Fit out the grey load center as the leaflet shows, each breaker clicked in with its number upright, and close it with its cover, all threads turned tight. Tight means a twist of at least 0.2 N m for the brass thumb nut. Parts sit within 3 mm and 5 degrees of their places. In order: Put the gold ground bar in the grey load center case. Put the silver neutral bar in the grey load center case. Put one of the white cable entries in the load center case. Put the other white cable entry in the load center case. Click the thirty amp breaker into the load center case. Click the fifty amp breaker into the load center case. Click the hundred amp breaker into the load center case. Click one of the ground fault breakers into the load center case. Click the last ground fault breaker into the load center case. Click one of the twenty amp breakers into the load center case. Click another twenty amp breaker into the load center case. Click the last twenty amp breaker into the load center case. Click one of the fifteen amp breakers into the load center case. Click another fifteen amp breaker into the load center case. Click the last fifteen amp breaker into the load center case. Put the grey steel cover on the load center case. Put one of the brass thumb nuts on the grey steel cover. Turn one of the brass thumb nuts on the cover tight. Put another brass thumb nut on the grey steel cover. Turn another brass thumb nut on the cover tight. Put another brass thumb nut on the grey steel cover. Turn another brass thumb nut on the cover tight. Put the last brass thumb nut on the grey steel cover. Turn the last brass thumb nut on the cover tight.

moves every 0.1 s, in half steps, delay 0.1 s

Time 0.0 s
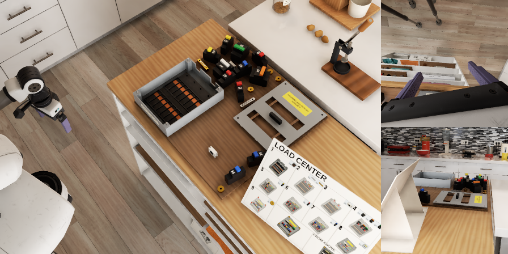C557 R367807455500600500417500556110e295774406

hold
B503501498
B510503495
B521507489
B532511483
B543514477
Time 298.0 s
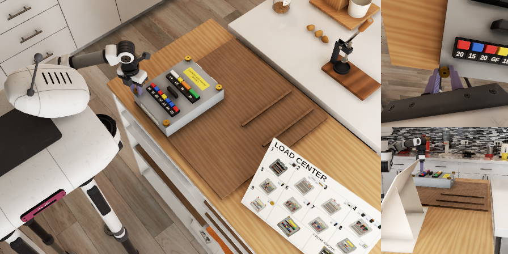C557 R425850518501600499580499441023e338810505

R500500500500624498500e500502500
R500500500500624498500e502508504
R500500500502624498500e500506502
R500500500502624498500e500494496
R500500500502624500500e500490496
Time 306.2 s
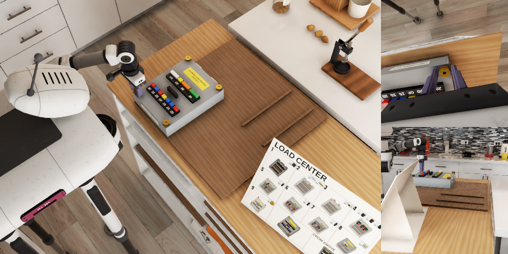C557 R426850518501600499436501577033e338811506

R500500500500376500500e496446468
R500500500498376500500e499468480
R500500500498376500500e501488492
R500500500498376500500e500500498
R500500500500376500500e500506502
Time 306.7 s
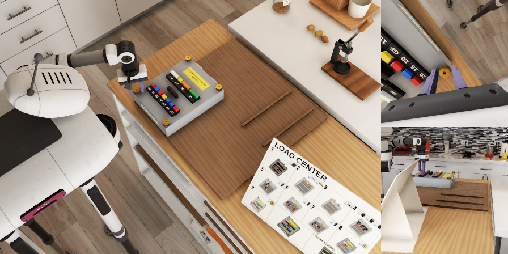C557 R425850518501600499405500470033e337800499

R500500500500376500500e500498498
R500500500498376500500e500498498
R500500500498376500500e500504502
R500500500498376500500e500506502
R500500500500376502500e500504504
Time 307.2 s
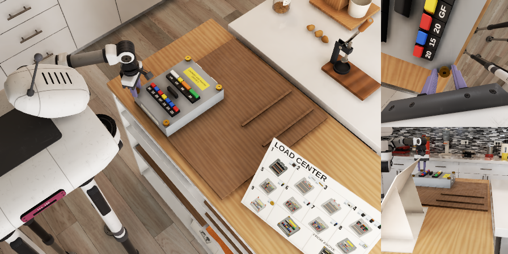C557 R426850518501600499483499401033e337800499

R500500500500376502500e500496498
R500500500500376500500e500498498
R500500500500376500500e498500498
R500498500498376500500e500504502
R500500500498376500500e500496496
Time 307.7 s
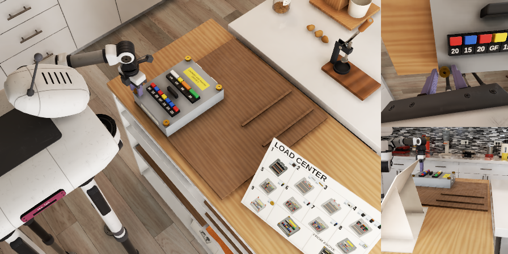C557 R425850518501600499579499439033e337800499

R500500500500376500500e500498498
R500500500500376502500e502504504
R500500500498376502500e502502504
R500500500498376500500e500500500
R500500500500376500500e500496498
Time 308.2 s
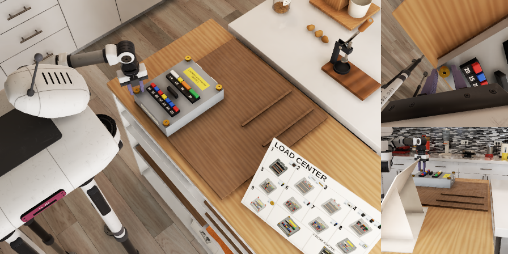C557 R426850518501600499591500542033e337800499

R500500500500384500466e502504502
R500500500500424502500e502506506
hold
R500500500500494500500
hold
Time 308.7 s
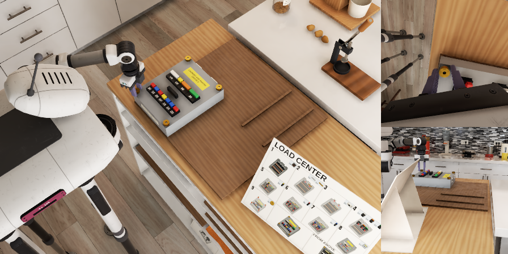C557 R425850518500600499545500589030e337800500

hold
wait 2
R500500500500550500500
R500500500500598500500
R500500500500622500500e504550530
R500500500500624498500e503530516
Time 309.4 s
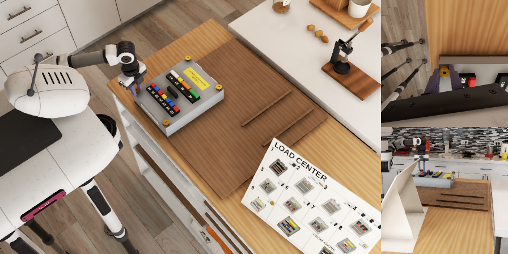C557 R425850518501600499571500570023e337806503

R500500500500624498500e500514506
R500500500502624498500e500504500
R500500500502624498500e500504500
R500500500500624498500e498500498
R500500500500624498500e498500498
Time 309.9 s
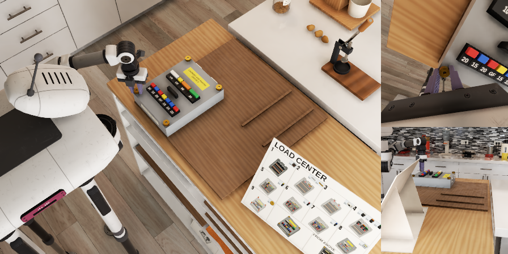C557 R425850518501600499595499470023e338810505

R500500500500624498500e498496496
R500500500500624498500e498500498
R500500500500624498500e504508504
R500500500500624498500e502504502
R500500500500624500500e502500502
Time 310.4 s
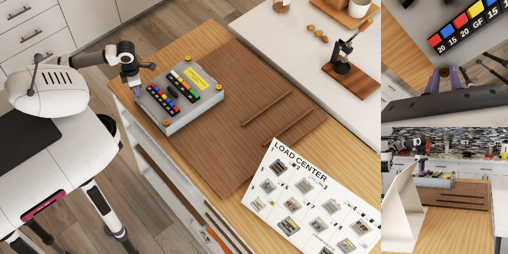C557 R425850518501600499518499402023e338810505

R500500500502624500500e500494498
R500500500502626498500e502502500
R500500500500626498500e500498498
R500500500500624498500e500498498
R500500500502624498500e500506502
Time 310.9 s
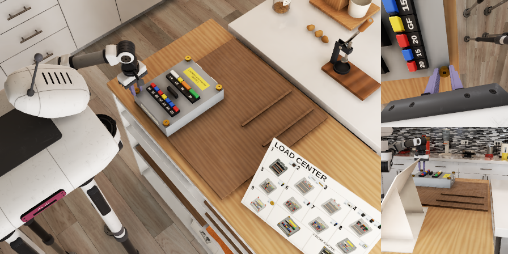C557 R425850518501600499428500431023e338810505

R500500500502624498500e500502500
R500500500502624498500e498496496
R500500500500624498500e500494496
R500498500500624498500e500510504
R500498500500616500510
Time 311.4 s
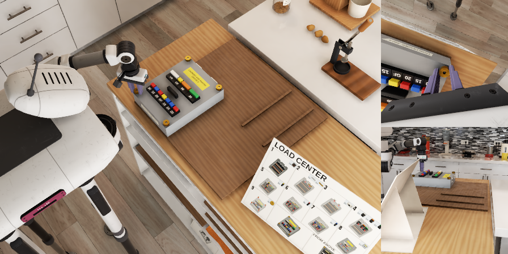C557 R425850518501600499405501532023e338809505

R500498500500576500500
R500498500500532498500
hold
hold
R500500500
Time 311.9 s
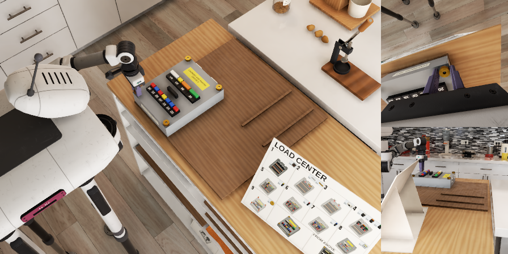C557 R425850518501600499446501584033e339815508

R500502500500492500500
R500500500500452500500e495466482
R500500500500406502500
R500500500500380502500e493426459
R500500500498376500500
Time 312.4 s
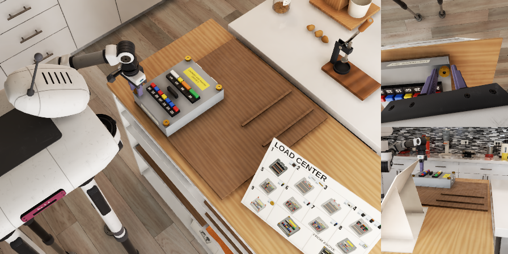C557 R425850518500600499422501562033e338809505

R500500500498376500500e498456472
R500498500500376500500e499490492
R500500500500376500500e498502500
R500500500500376500500e498504502
R500500500498376500500e500498498
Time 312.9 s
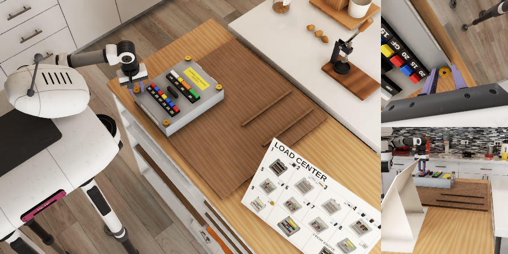C557 R425850518500600499405500470033e337800499

R502500500498376500500e500502500
R500500500500376500500e500508504
R500500500500376500500e500502500
R500500500500376500500e500500498
R500500500498376500500e500500498
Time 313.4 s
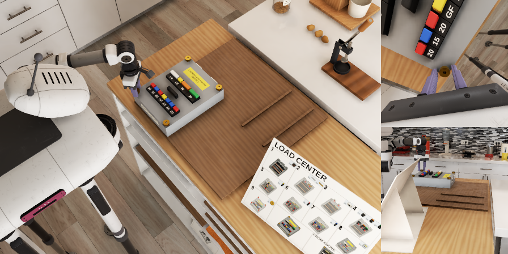C557 R426850518501600499494499400033e337800500

R500500500498376500500e500504502
R500500500498376500500e500496498
R500500500500376502500e500496498
R500500500500376502500e502498500
R500500500500376502500e500504504
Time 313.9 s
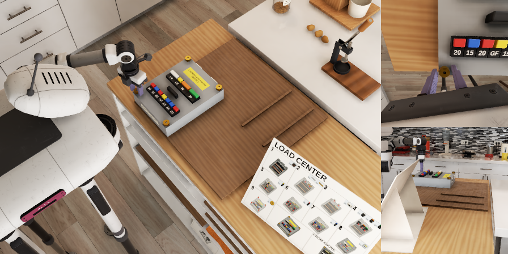C557 R426850518501600499586498448033e337800499

R500500500500376500500e500506504
R500500500500376500500e500498498
R500500500498376500500e500496498
R500500500498376500500e500502502
R500500500498384500467e500500500
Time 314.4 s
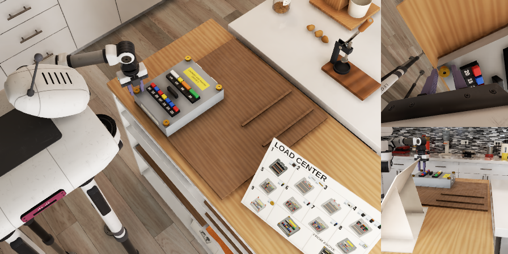C557 R426850518501600500591499542033e337800499

R500500500500424500500e502498498
hold
hold
R500500500500500500500
hold
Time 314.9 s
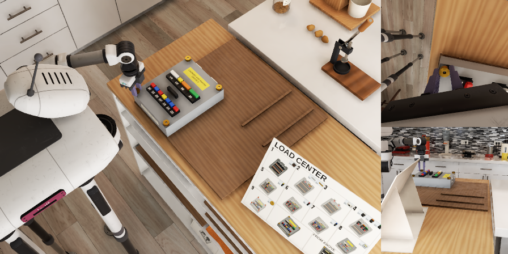C557 R426850518501600499545500589024e337800499

R500500500500508500500
R500500500500548500500
R500500500500594500500
R500500500500620500500e503556534
R500500500500624500500e506538525
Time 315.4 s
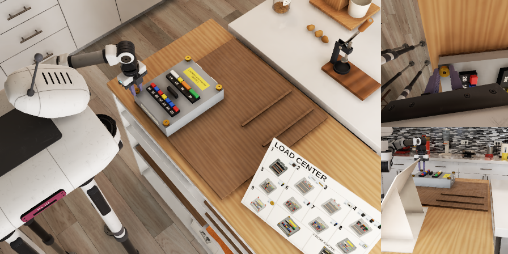C557 R425850518501600499578500562023e337805502

R500500500502624498500e503516508
R500500500502624498500e498500498
R500500500502624498500e502506502
R500500500500624498500e502506502
R500500500500626498500e498496496
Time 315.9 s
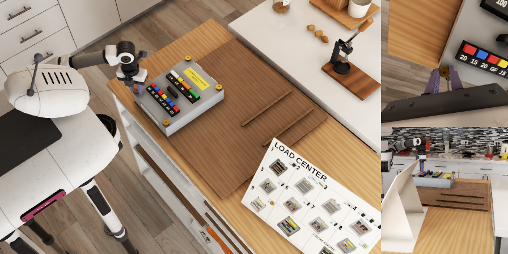C557 R425850518501600499591499459023e338810505

R502500500500626498500e498490494
R502500500500624498500e500504502
R500500500500624498500e502508504
R500500500500626498500e500502500
R500500500500626498500e500494496
